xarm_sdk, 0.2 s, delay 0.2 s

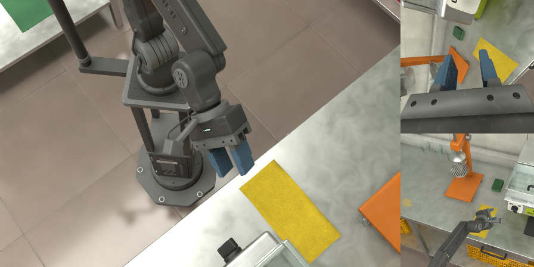R 323 205 295, 68 48 -55, -3 -73 -68, 38. Camera 538 166 999, -36 -4 -93, -11 99 0
arm.set_servo_cartesian([323.3, 205.1, 295.3, -129.2, -28.9, -33.2])
arm.set_gripper_position(345)

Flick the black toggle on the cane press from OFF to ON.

arm.set_servo_cartesian([354.3, 189.8, 277.1, -114.5, -13.6, -47.5])
